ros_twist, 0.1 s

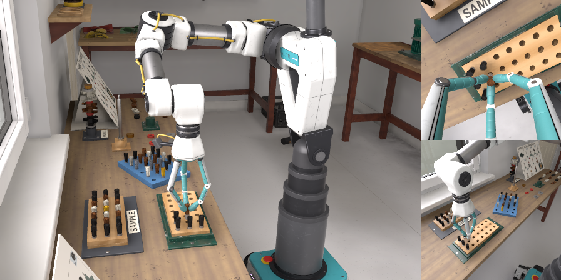R 429 156 72, 0 0 -100, -88 -47 0, 8, tips 0 -11 198, 9 5 199, -8 4 199. Base. Camera 690 1234 700, -26 -89 -37, -96 27 2

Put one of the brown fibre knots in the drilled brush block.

twist: {linear: {x: 0.001, y: -0.003, z: -0.031}, angular: {x: 0.00, y: 0.00, z: 0.00}}
gripper: {position: 0.000}
thumb: {thumb_x: 0.000, thumb_y: 0.000, thumb_z: 0.000}
index: {index_x: 0.000, index_y: 0.000, index_z: 0.000}
middle: {middle_x: 0.000, middle_y: 0.000, middle_z: 0.000}
cmd_vel: {linear: {x: 0.000, y: 0.000}, angular: {z: 0.00}}
